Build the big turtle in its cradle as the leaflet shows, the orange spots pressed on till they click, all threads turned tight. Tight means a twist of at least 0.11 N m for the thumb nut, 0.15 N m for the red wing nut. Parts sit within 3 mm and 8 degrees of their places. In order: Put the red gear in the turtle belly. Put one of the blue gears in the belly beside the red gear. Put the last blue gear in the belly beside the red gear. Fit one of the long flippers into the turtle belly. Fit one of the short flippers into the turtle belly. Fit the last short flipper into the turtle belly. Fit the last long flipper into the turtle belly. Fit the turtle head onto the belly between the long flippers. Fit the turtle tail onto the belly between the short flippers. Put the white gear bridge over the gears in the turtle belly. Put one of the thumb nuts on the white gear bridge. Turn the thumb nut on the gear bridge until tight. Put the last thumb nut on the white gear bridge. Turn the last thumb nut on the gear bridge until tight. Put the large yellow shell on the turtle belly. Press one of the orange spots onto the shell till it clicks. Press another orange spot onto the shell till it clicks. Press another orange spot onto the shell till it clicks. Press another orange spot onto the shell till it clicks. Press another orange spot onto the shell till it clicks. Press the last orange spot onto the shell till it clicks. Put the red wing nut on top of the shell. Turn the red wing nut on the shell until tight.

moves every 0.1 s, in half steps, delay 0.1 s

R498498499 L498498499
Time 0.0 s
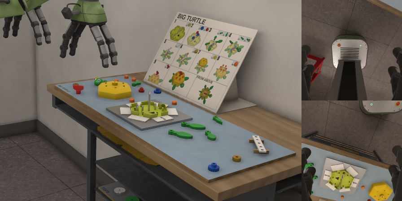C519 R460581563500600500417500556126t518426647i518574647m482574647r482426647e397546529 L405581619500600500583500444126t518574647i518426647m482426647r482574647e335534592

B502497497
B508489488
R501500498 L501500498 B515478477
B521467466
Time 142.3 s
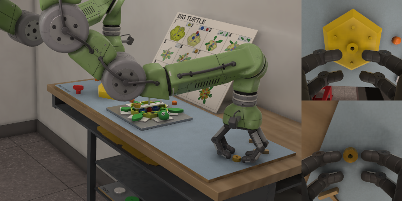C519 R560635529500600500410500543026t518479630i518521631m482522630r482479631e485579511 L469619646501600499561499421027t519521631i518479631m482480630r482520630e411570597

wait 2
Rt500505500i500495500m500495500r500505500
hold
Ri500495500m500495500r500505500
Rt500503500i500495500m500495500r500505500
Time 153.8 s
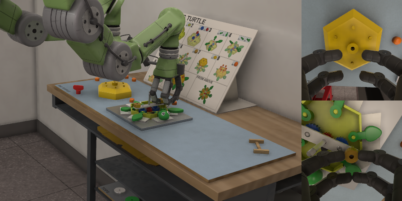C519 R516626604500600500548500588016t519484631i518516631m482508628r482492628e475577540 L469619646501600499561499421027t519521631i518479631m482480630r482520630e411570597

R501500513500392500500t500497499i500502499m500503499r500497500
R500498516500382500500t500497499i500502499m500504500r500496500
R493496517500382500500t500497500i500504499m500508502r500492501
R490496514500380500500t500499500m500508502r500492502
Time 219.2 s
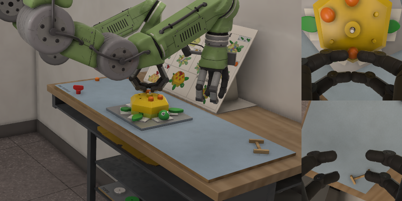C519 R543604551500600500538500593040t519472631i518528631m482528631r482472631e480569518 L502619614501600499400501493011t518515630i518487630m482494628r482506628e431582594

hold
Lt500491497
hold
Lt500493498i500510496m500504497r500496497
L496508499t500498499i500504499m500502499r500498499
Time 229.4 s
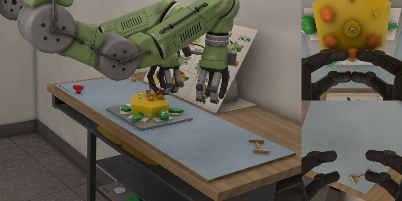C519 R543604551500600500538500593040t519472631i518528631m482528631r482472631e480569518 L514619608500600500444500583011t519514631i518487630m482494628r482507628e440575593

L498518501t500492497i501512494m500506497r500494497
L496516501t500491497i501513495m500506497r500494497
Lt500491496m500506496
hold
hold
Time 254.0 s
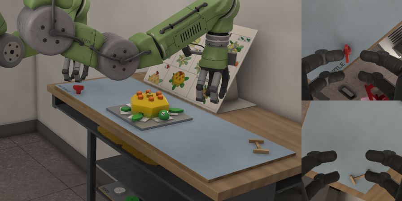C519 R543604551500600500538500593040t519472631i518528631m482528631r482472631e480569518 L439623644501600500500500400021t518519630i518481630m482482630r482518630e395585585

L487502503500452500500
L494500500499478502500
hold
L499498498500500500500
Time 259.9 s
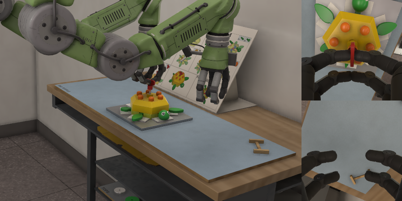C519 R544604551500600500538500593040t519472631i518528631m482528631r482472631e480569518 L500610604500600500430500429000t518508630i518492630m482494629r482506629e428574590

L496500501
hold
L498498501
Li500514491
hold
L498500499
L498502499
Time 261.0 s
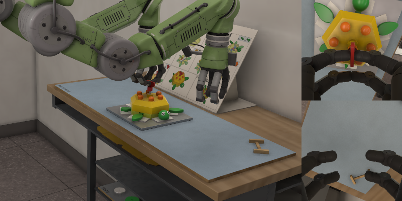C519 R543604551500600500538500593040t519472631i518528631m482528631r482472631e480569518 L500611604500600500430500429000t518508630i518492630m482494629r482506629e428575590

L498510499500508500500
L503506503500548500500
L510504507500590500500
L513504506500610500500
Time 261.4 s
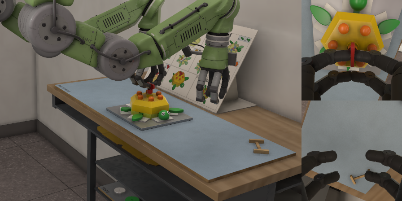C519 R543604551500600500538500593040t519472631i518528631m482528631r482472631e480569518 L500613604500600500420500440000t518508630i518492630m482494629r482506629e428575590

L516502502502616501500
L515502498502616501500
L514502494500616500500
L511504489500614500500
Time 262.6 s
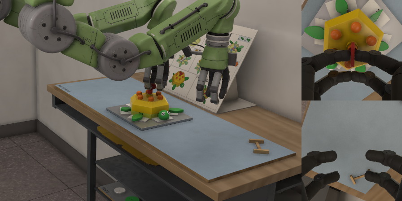C519 R544604551500600500538500593040t519472631i518528631m482528631r482472631e480569518 L507613599500600500534500594000t518508630i518493630m482494629r482506629e432565588

L480502488500614500500
L479502492500614500500
L478504496500614500500
L477504500500614500500
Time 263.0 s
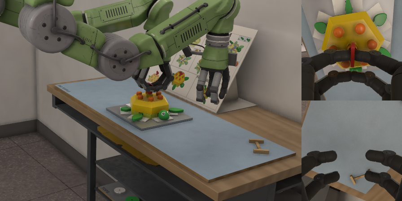C519 R544604551500600500538500593040t519472631i518528631m482528631r482472631e480569518 L504613596500600500594500535000t518508630i518493630m482494629r482506629e428562587

L479502502500606500500
L486502504500566500500
Re502502501 L493502502500524500500e496482501
L496502501
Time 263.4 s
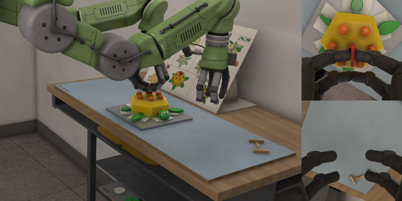C519 R543604551500600500538500593040t519472631i518528631m482528631r482472631e480569518 L501613596500600500594500465000t518508630i518493630m482494629r482506629e425560587

hold
Lt500494497i500511494m500509495r500491495
L498502501498494499500t500498499i500504498m500503498r500497498
L498498499498484499500t500501500i500499500m500499500r500501500
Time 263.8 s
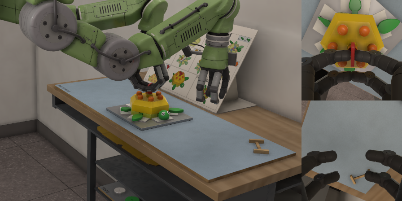C519 R544604551500600500538500593040t519472631i518528631m482528631r482472631e480569518 L501613596500600501593500464000t518509630i518493630m482494629r482506629e424558587

L504490499500444500500t500501500
L513480499500404500500t500502500i500498500m500498500r500502500
L516474500500386500500i500498500m500498500r500502500
L516476502500382500500t500505500i500494500m500493500r500507500
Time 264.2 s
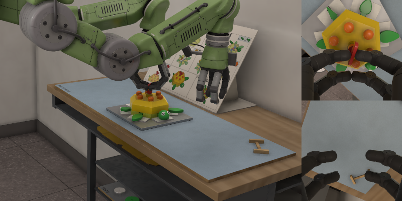C519 R544604551500600500538500593040t519472631i518528631m482528631r482472631e480569518 L503611596500600500600500503004t518511631i518491630m482493630r482508630e426559587

L512486508500384500500t500506499i500493499m500493500r500507500
L509494511500384500500t500504500i500495500m500494501r500506501
L508498515500384500500t500501500m500496501
L506498516500382500500t500499500r500502501
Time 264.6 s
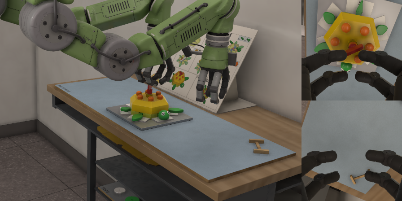C519 R543604551500600500538500593040t519472631i518528631m482528631r482472631e480569518 L506608598500600500552500586017t518517631i518484630m482486630r482515630e432562588

L501500519501382498500
L497502518501384498500
L493510517498384499500
L489516516500384500500
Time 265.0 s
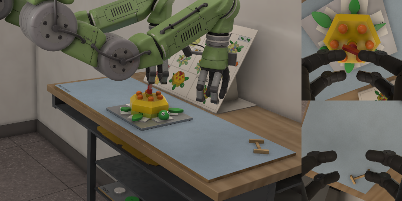C519 R544604551500600500538500593040t519472631i518528631m482528631r482472631e480569518 L507609602500600500466500594016t518516631i518484631m482484631r482516631e433567590

L486518515500384500500
L484516512500392500500
L490508507500432500500
hold
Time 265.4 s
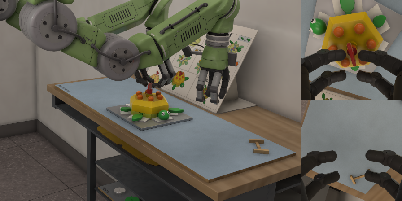C519 R543604551500600500538500593040t519472631i518528631m482528631r482472631e480569518 L505612604500600500411500546016t518516631i518484631m482484631r482516631e432571591

hold
L496500499500500500500
hold
hold
L498500499501502498500t500497500i500503500m500503500r500497500
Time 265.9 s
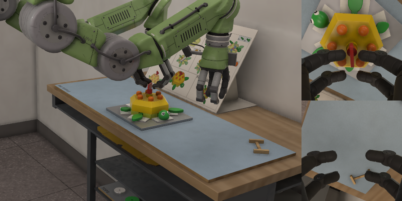C519 R544604551500600500538500593040t519472631i518528631m482528631r482472631e480569518 L504613605500600500407500536016t518516631i518484631m482484631r482516631e432572591

L500500500501506498500t500495500i500505500m500505500r500495500
L500500500500508500500t500495500i500505500m500505500r500495500
L501498498500516500500t500496500i500505500m500505500r500495500
L504498495500554500500t500497500i500505500m500505500r500495500
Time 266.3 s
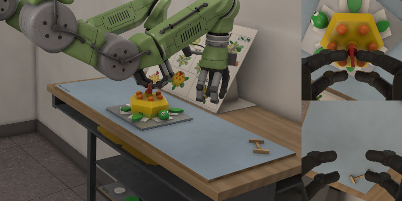C519 R543604551500600500538500593040t519472631i518528631m482528631r482472631e480569518 L505613605500600500408500539008t518512631i518487631m482488631r482512631e432572591

L509500490500596500500t500497500i500505500m500505500r500495500
L510500486500612500500t500496500i500501500m500505500r500495500
L506500485500616500500t500499498i500504497m500502498r500498498
L503500482500618500500t500495496i500509494m500507495r500493495
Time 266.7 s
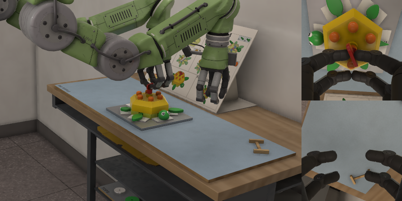C519 R543604551500600500538500593040t519472631i518528631m482528631r482472631e480569518 L507613603500600500446500584004t518510631i518490631m482493631r482507631e433570590

L499500481500616500500t500493494i500514491m500511491r500488491
L495498482501616498500t500491494i500514491m500512492r500488492
L492498483501616498500t500491495i500514492m500512493r500488493
L487498486500616500500r500488492
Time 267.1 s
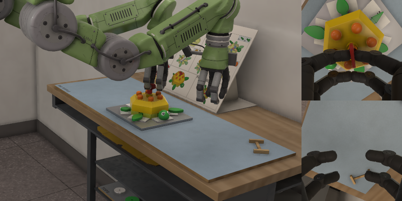C519 R544604551500600500538500593040t519472631i518528631m482528631r482472631e480569518 L507613599500600500531500595001t519509630i518492630m482494629r482506629e432567589

L485498487500616500500
L484498491500616500500
L481498495500616500500
L480498498500616500500
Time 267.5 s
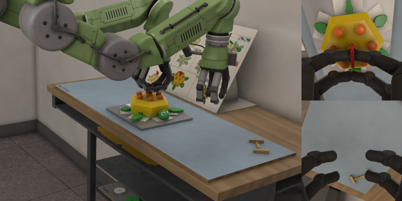C519 R543604551500600500538500593040t519472631i518528631m482528631r482472631e480569518 L504613596500600500593500536000t519509630i518492630m482494629r482506629e429564587

L481498501500608500500
L487498501500566500500
L494498500500524500500
hold
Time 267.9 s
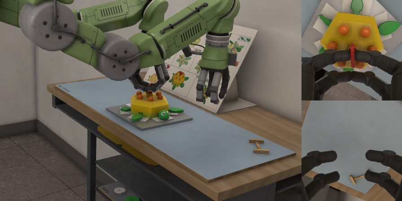C519 R543604551500600500538500593040t519472631i518528631m482528631r482472631e480569518 L501613596500600500594500465000t519509630i518492630m482494629r482506629e425562587

hold
L499496498501490498500t500493496i500510494m500510494r500490494
L501494498501474498500t500498498i500504498m500504498r500496498
L507486498500438500500t500501500i500499500m500499500r500501500
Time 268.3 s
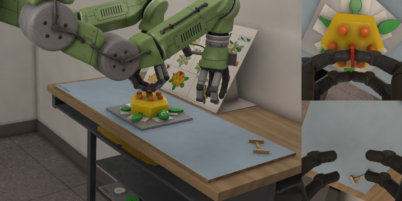C519 R544604551500600500538500593040t519472631i518528631m482528631r482472631e480569518 L501613596500600500594500466000t519508630i518492630m482494629r482506629e425562587

L515476500500402500500t500502500
L516474502500386500500t500502500i500498500m500498500r500502500
L515480504500382500500t500502500i500498500m500498500r500502500
L514488510500382500500t500505499i500495499m500493500r500507500
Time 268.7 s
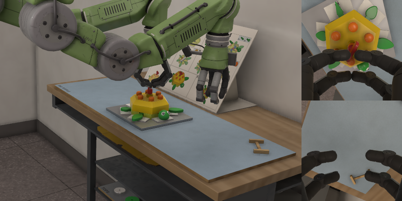C519 R543604551500600500538500593040t519472631i518528631m482528631r482472631e480569518 L504609596500600500596500529006t518512631i518490631m482493630r482507630e429562587

L509494513500382500500t500504499i500494499m500493500r500507500
L506498516500382500500t500503500i500495500m500494501r500506501
L503500518500382500500m500496501r500504501
L499500518500384500500
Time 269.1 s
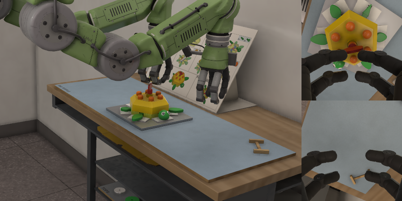C519 R543604551500600500538500593040t519472631i518528631m482528631r482472631e480569518 L507608599500600500526500597015t518516630i518485630m482486630r482514630e433566589

L495504517500384500500
L491512516500382500500
L487516515500382500500
L486518513500382500500
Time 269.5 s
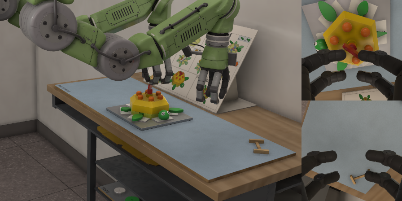C519 R544604551500600500538500593040t519472631i518528631m482528631r482472631e480569518 L506609602500600500451500587016t518516631i518484631m482484631r482516631e434570590

L485516508500390500500
L488510505500432500500
L493502502500478500500
hold
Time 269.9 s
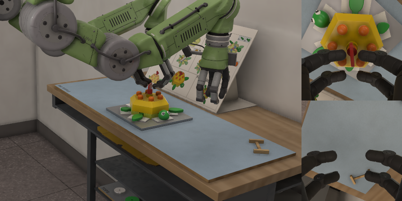C519 R543604551500600500538500593040t519472631i518528631m482528631r482472631e480569518 L504613605500600500405500530016t518516631i518484631m482484631r482516631e432575591

L498498499500500500500
L498500499
hold
Lt500496500i500503500m500503500r500497500
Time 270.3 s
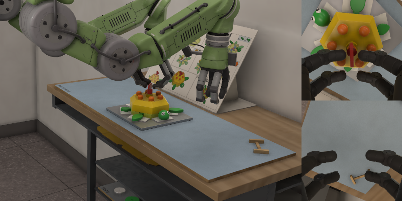C519 R543604551500600500538500593040t519472631i518528631m482528631r482472631e480569518 L504613605500600500405500530016t518516631i518484631m482484631r482516631e432575591

L498498499501502498500t500494500i500505500m500505500r500495500
L498500499501504498500t500494500i500505500r500495500
L498500499500508500500t500496500i500505500m500505500r500495500
L501500498500518500500t500497500i500505500m500505500r500495500e504490501
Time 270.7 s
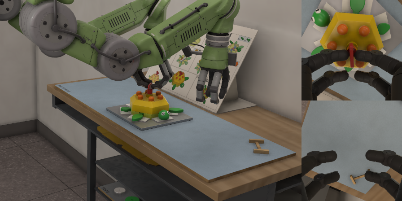C519 R543604551500600500538500593040t519472631i518528631m482528631r482472631e480569518 L504613605500600500406500533005t518510631i518489631m482489631r482511631e432575591

L505498495500556500500t500497500i500505500m500505500r500495500
L508498492500594500500t500501500i500500499m500505500r500495500
L510500488500612500500t500499498i500504497m500502498r500498498
L506500485500616500500t500496496i500510494m500507495r500493495
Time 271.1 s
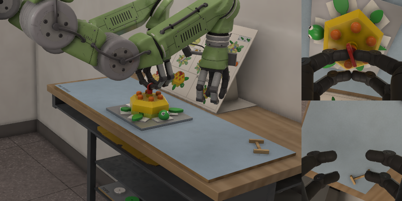C519 R544604551500600500538500593040t519472631i518528631m482528631r482472631e480569518 L506613603500600500441500581004t519510631i518489631m482493631r482507631e433572590

L503498482501616498500t500492494i500515491m500511491r500489491
L500498484501616498500t500491495i500516491m500512492r500488492
L496498484500616500500t500491495
L492498483500616500500m500512493r500488493
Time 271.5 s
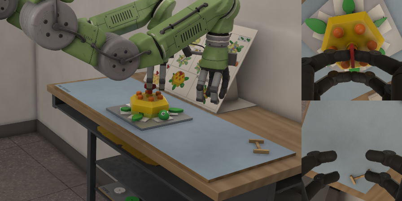C519 R544604551500600500538500593040t519472631i518528631m482528631r482472631e480569518 L507613600500600500514500599000t519509630i518492630m482494629r482506629e433570589

L490498485500616500500
L487498486500616500500
L484498489501616498500
L481498493501616498500
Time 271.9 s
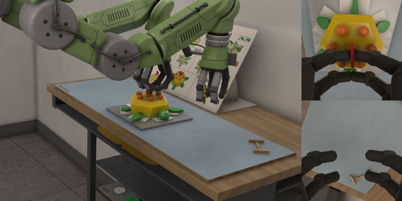C519 R543604551500600500538500593040t519472631i518528631m482528631r482472631e480569518 L505613597500600500585500552000t519508630i518492630m482494629r482506629e431567588

L480498497500616500500
L482498499499608502500
L487498501500568500500
hold
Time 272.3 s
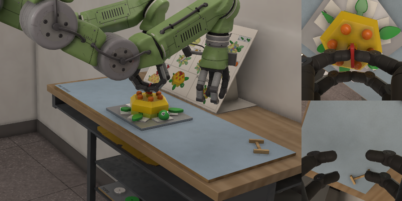C519 R543604551500600500538500593040t519472631i518528631m482528631r482472631e480569518 L501613596500600500596500471000t519508630i518492631m482494629r482506629e426564587

hold
L499498498500500500500
hold
L498498499500498500500t500493496i500511494m500509495r500491495
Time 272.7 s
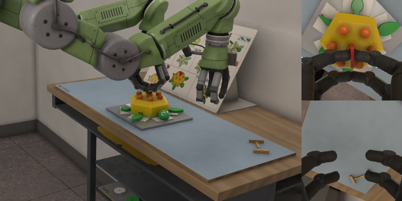C519 R543604551500600500538500593040t519472631i518528631m482528631r482472631e480569518 L501613596500600500595500470000t519508630i518492631m482494629r482506629e426564587

L498498499500490500500t500498499i500504498m500503498r500497498
L501494498500476500500t500501500i500499500m500499500r500501500
Re502502501 L507486498500438500500t500501500e510492501
L513478499501400498500t500502500i500498500m500498500r500502500
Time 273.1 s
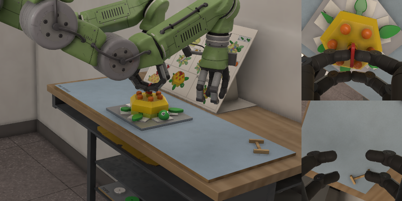C519 R544604551500600500538500593040t519472631i518528631m482528631r482472631e480569518 L502613596500600500599500484002t519510631i518491631m482493630r482507630e426564587

L515476504500384500500t500502499i500498499m500498500r500502500
L514480508500384500500t500506499i500494499m500494500r500507500
L513486512500382500500t500506500i500493499m500493501r500507501
L509494513500382500500t500504500i500495500m500494501r500506501
